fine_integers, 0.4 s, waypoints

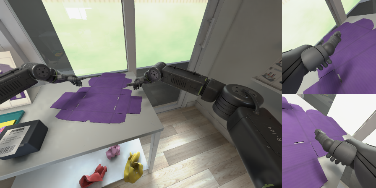R 638 20 864, -9 23 -97, 86 50 4, 0, tips 75 60 63, 18 68 105, 3 68 105, -10 68 103, -23 70 92. L 631 366 891, 6 -20 -98, -99 8 -7, 0, tips 76 -64 56, 18 -68 105, 3 -68 105, -10 -68 102, -23 -70 92. Base. Head 0 40. Camera 139 2 1260, 76 0 -64, 0 -100 0
63800,2028,86387,-14624,-25557,-2286,0,7467,6022,6305,1768,6759,10549,340,6779,10508,-1042,6844,10258,-2327,6977,9184,63059,36581,89099,20457,-22402,2846,0,7603,-6390,5610,1766,-6758,10535,340,-6787,10507,-1039,-6792,10207,-2322,-6976,9186,0,0,0,-13,6973

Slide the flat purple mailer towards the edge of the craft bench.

65899,3627,82624,-14532,-25426,-2585,0,7619,6424,5621,1773,6776,10547,337,6766,10505,-1045,6865,10268,-2350,6999,9190,68328,44249,85270,21966,-20277,3339,0,7629,-6347,5682,1772,-6749,10488,337,-6771,10503,-1045,-6877,10260,-2280,-7022,9197,3,-5,0,-11,6968
